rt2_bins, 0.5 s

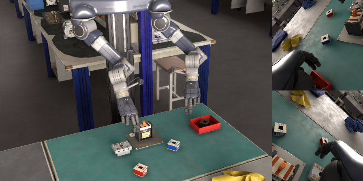R 589 -72 110, -1 1 -100, 98 17 -1, 67, tips 15 5 124, 24 88 126, 6 88 125, -10 41 65, -22 39 59. L 494 231 101, 0 1 -100, -94 34 0, 54, tips 15 -12 124, 24 -81 125, 6 -81 125, -10 -40 66, -21 -39 60. Base. Camera 1966 -331 975, -88 18 -44, 22 98 -3

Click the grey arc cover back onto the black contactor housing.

0 153 85 96 127 127 128 75 128 128 128 128 128 128 128 128 128 128 128 128 128 128 128 128 128 128 128 128 128 112 128 128 128 128 128 128 128 128 128 128 128 128 128 128 128 128 128 128
